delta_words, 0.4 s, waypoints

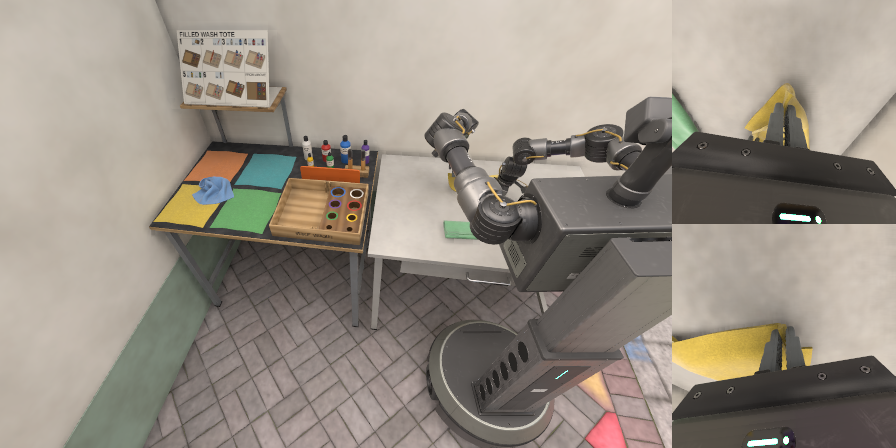R 654 1059 1065, -7 99 13, -47 8 -88, 8. L 485 975 1158, 17 98 2, 27 -7 96, 4. Base. Camera 1855, -4 74 67, 100 6 0

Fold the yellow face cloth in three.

R right 2 down 1 away 4 tipaway 0 open 1 L right 0 tipaway 0 close 2 B500500500
